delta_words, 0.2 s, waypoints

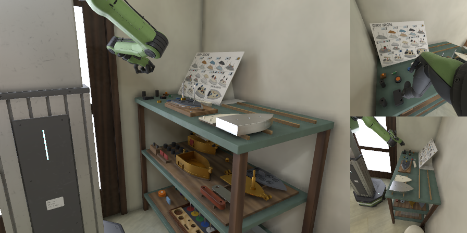R -162 96 1286, 14 82 55, 98 -6 -17, 17, tips 17 24 106, 17 70 108, 6 43 74, -10 40 66. Base. Camera 1050, 0 26 97, 100 1 0

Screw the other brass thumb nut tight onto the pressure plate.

R right 20 down 60 near 30 tipnear 8 ccw 17 tipright 4 open 3t500498500i499502500m500500500r500500499 B500500500
